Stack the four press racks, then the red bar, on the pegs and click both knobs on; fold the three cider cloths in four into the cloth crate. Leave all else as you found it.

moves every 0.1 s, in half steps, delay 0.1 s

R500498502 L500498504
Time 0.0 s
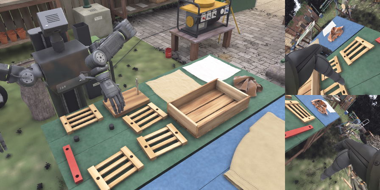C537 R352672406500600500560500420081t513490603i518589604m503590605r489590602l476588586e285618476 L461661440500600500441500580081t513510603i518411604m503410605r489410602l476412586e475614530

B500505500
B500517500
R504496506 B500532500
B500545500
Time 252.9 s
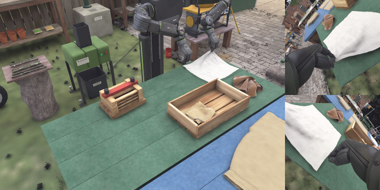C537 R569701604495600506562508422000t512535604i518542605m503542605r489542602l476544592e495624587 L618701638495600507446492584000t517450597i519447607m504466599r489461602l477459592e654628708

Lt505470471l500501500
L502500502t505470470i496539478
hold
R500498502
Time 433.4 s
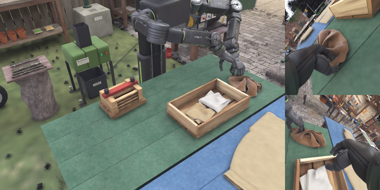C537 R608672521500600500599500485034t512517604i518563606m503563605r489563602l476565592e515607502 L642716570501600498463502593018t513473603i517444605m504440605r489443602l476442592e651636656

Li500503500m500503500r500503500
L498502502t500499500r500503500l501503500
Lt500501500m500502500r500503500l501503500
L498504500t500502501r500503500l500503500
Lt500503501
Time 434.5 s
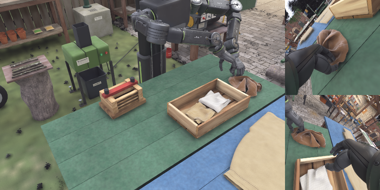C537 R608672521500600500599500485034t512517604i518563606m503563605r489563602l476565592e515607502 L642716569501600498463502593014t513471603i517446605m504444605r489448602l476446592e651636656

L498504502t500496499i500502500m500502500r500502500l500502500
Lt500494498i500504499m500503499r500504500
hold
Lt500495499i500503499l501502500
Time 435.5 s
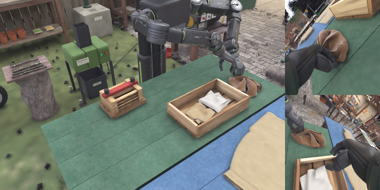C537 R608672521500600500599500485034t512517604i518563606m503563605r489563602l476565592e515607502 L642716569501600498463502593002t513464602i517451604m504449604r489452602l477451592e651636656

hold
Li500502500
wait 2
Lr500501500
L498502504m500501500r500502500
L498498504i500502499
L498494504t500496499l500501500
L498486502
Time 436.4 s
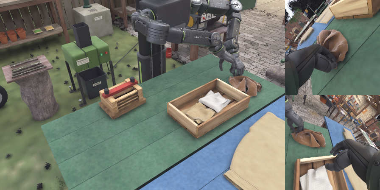C537 R608672521500600500599500485034t512517604i518563606m503563605r489563602l476565592e515607502 L642716570501600498463502593001t513464602i517452604m504449604r489453602l477451592e651636656

L498476504502500500500
L498468508502502500500m500501500
L499464516502504500500
L503462526502506500500i500503500
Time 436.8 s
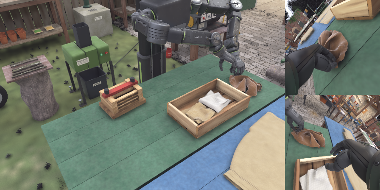C537 R608672521500600500599500485034t512517604i518563606m503563605r489563602l476565592e515607502 L642712570501600499463501593000t513463602i517451604m504450605r489454602l477452592e651633658

L504460532502506502500
L506460538502506502500m500502499
L506462538502506500500t500496499i500504499r500501500l500501500
L506468538500506500500
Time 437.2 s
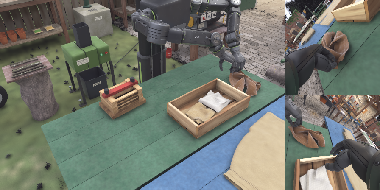C537 R608672521500600500599500485034t512517604i518563606m503563605r489563602l476565592e515607502 L643705576500600500467500594000t513464602i518452605m504450604r489454602l477452592e649628666

L506470538500508500500
L508474540500508500500m500501500r500501500
L506476540500508500500t500495498l500501500
L506480536500506500500
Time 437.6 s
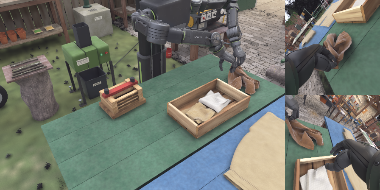C537 R608672521500600500599500485034t512517604i518563606m503563605r489563602l476565592e515607502 L645701583500600500471500596000t513463603i518452605m504452604r489455602l477453592e646624674

L505484530i499504498
L503488524500504500500
L501492516
L500496510i500505499
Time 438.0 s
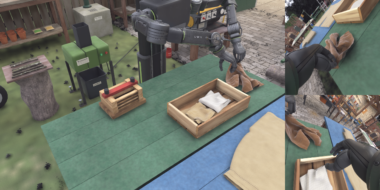C537 R608672521500600500599500485034t512517604i518563606m503563605r489563602l476565592e515607502 L646698588500600500474500597000t513463602i517451605m504452604r489455602l477454592e643622679

hold
hold
hold
Lm500501500
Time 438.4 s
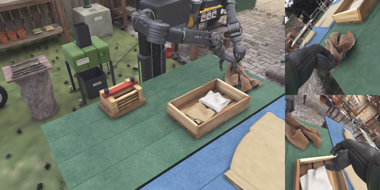C537 R608672521500600500599500485034t512517604i518563606m503563605r489563602l476565592e515607502 L646698589500600500474500597000t513463602i518452605m504452604r489455602l477454592e643621679

hold
Lr500501500
R504504508500496500500
R513512521500490500500t500499500
R524522537500480500500 Lt501496499
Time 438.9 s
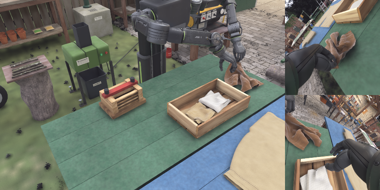C537 R609673522500600500599500488034t512517604i518563606m503563605r489563602l476565592e516608503 L646698589500600500474500597000t513463602i518452605m504453604r489456602l477454592e643621679

R536530550500472500500r500501500 L498498500
R539536558500466498500
R541540558500464498500 Ll500501500
R537542556500464498500 Lt501498500i500504499
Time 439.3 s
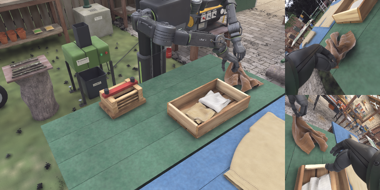C537 R615679531500600500600500506034t512516604i518563606m503563605r489564602l476565592e524613505 L646698589500600500474500597000t513462603i518451605m504453604r489456602l477454592e643621679

R536542552500464500500e553534525 Lt501500500i500503499m500499501
R532544548500464500500e547534522 Lt500501500
R528544541500464498500e543538524 Lt500501500r500501500
R524548537500468498500 Lt500501500i500502499
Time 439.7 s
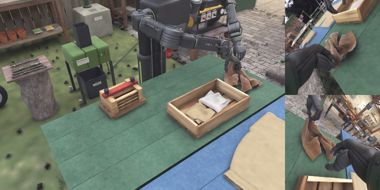C537 R622687539500600500596500528034t512516604i518563606m503563605r489564602l476565592e533618509 L646698589500600500474500597000t513464603i518452605m504452605r489456602l477455592e643621679

R520550535500470498500 Lt500501501i500501500
R518552533500472498500 Lt500501501
R519552531500474498500
R517552529502474498500 Lt500504500i500499500r500495500l500496500
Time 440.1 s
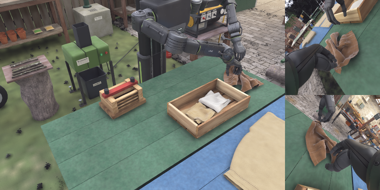C537 R626696545500600500590500544034t512516604i518563606m503563605r489564602l476565592e538628513 L646698589500600500474500597000t512465604i518453605m504452605r489457602l477455592e643621679

R513552525502474498500 Lt500504500
R507540518500478498500 Lr500495500
Ll500497500
R500508502
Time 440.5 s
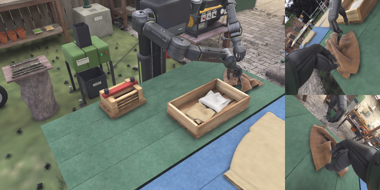C537 R628703548501600501583499555034t512516604i518563606m503563605r489564602l476565592e541636517 L646698589500600500474500597004t512469604i518452605m504452605r489452602l477451592e643621679

hold
hold
hold
R498500500500498500500
R496502500500490500500
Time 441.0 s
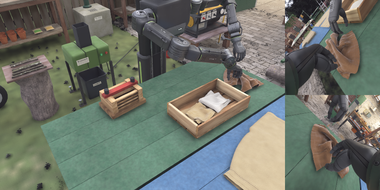C537 R628704548501600500583499556034t512516604i518563606m503563605r489564602l476565592e541637518 L646698589500600500474500597004t512469604i518452605m504452605r489452602l477450592e643621679

R496502502502486498500
R496502502
R498504500
R498504500500498500500
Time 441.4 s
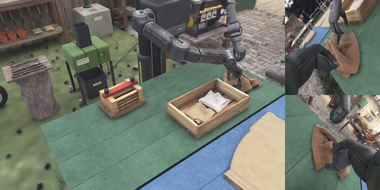C537 R628705548502600501579498561034t512516604i518563606m503563605r489564602l476565592e541639518 L646698589500600500474500597004t512469604i518452605m504452605r489452602l477450592e643621679

R498504502t501501500i500498500r500498500l501498500
R498504502t501506499i500495499m500498499
R498504500t500504500i500496500m500496500r500496500l500497500
R496502500t500503500i500498500m500499500
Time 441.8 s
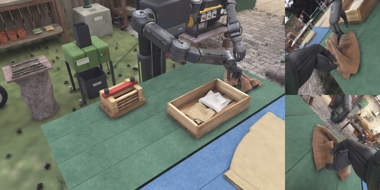C537 R628706548501600501579498561028t513519604i518559605m503561605r489562602l477563592e541640519 L646698589500600500474500597004t512469604i518452605m504452605r489452602l477450592e643621679

R496502500t500499500r500499500l500499500
Rt500501500i500499500m500499500r500499500l500499500
R498502500t500505499i500496499m500498500r500497500l500497500
Rt500502500i500498500m500496500l500497500
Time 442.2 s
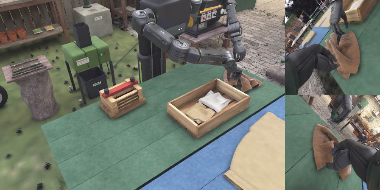C537 R628706548501600501579498561026t513521604i518558605m503560605r489559602l477561592e541640519 L646698589500600500474500597004t512469604i518452605m504452605r489452602l477450592e643621679

Rt500501500i500498500m500499500
R496500502t500498501i500501500m500499500
R496502502t500501500i500499500
R496504502t501506499i500497499m500498499
